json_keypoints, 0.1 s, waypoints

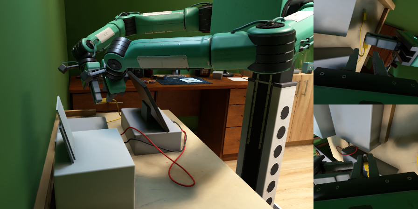R 675 -141 124, 2 66 -75, -3 -75 -66, 12. L 655 -101 154, -12 -71 -70, -2 -70 71, 32. Camera 988 693 372, -54 -80 -28, -84 55 4
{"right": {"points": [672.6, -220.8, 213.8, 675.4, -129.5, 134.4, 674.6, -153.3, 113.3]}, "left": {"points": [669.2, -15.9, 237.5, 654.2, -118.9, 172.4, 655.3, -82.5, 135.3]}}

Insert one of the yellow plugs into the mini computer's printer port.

{"right": {"points": [671.3, -223.0, 213.3, 674.5, -133.4, 132.8, 673.9, -148.0, 119.1]}, "left": {"points": [669.2, -14.9, 236.5, 654.0, -118.1, 171.7, 655.6, -81.8, 134.4]}}
